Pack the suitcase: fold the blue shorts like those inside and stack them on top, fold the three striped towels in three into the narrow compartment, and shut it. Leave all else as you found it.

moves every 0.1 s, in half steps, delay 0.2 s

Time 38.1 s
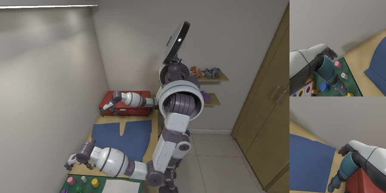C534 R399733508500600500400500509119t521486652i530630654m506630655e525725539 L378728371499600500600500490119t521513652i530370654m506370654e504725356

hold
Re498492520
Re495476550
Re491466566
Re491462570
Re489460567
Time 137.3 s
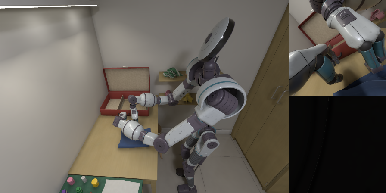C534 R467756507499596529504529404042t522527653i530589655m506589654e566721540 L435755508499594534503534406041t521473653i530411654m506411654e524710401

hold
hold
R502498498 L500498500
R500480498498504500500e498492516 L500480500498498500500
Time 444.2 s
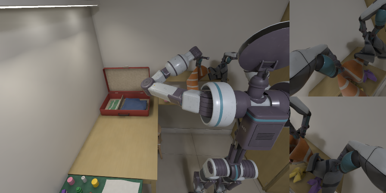C534 R679627547493591541485459590000t524552653i524574657m506567652e747679464 L623627553517593534458537418000t537451653i532431657m506445651e505637478

hold
hold
hold
hold
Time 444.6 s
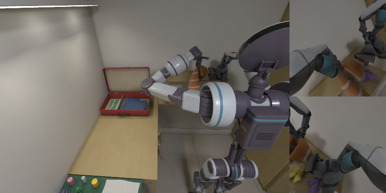C534 R679627547493591541485459590000t524552653i524574657m506567652e747679464 L623627553517593534458537418000t537451653i532431657m506445651e505637478

hold
hold
hold
hold
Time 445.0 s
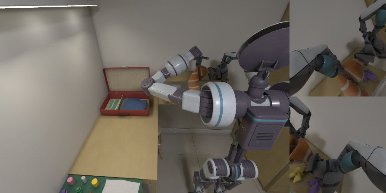C534 R679627547493591541485459590000t524552653i524574657m506567652e747679464 L623627553517593534458537418000t537451653i532431657m506445651e505637478

hold
hold
hold
hold
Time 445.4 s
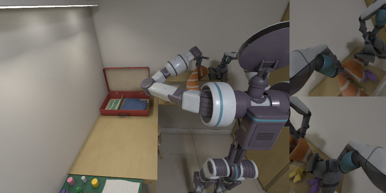C534 R679627547493591541485459590000t524552653i524574657m506567652e747679464 L623627553517593534458537418000t537451653i532431657m506445651e505637478

hold
hold
hold
hold
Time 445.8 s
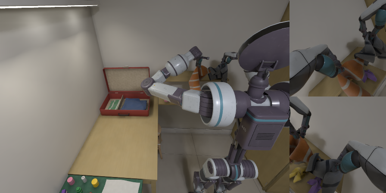C534 R679627547493591541485459590000t524552653i524574657m506567652e747679464 L623627553517593534458537418000t537451653i532431657m506445651e505637478

hold
hold
hold
hold
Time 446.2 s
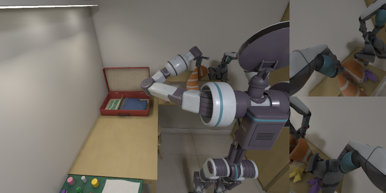C534 R679627547493591541485459590000t524552653i524574657m506567652e747679464 L623627553517593534458537418000t537451653i532431657m506445651e505637478

hold
hold
hold
hold
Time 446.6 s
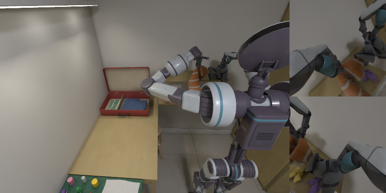C534 R679627547493591541485459590000t524552653i524574657m506567652e747679464 L623627553517593534458537418000t537451653i532431657m506445651e505637478

hold
hold
hold
hold
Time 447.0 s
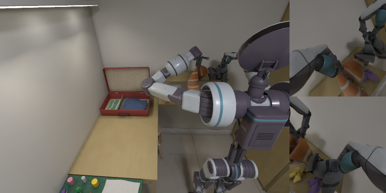C534 R679627547493591541485459590000t524552653i524574657m506567652e747679464 L623627553517593534458537418000t537451653i532431657m506445651e505637478

hold
hold
hold
hold
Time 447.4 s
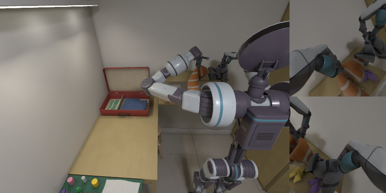C534 R679627547493591541485459590000t524552653i524574657m506567652e747679464 L623627553517593534458537418000t537451653i532431657m506445651e505637478

hold
hold
hold
hold
